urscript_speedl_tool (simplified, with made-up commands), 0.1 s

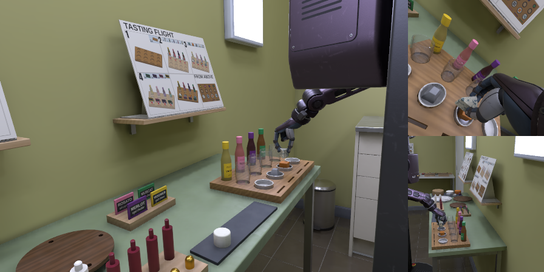R 277 223 909, 0 100 0, -73 0 68, 18, tips 13 23 105, 20 54 106, 6 53 105, -9 36 47, -18 35 42. Base. Camera 1178, -1 18 98, 100 4 0

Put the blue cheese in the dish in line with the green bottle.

speedl(in_tool([-0.228, 0.053, 0.002, 0.00, 0.00, 0.32]), a=5)
rq_move(244)
set_thumb([0.000, 0.000, 0.000])
set_index([0.000, 0.000, 0.000])
set_middle([0.000, 0.000, 0.000])
set_ring([0.000, 0.000, 0.000])
set_little([0.000, 0.000, 0.000])
set_base([0.000, 0.000, 0.00])
